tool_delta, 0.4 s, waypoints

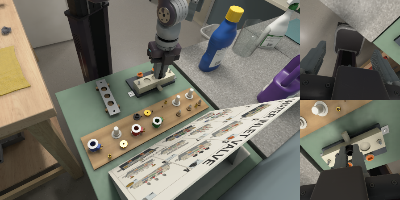R 83 440 458, 0 100 -1, -95 0 -30, 14. L 227 350 748, 0 100 0, -49 0 -87, 94. Base. Camera 536, 9 79 60, 99 -11 0

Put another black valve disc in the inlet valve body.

R473501524500499500486 L500500500500500500500 B500500500
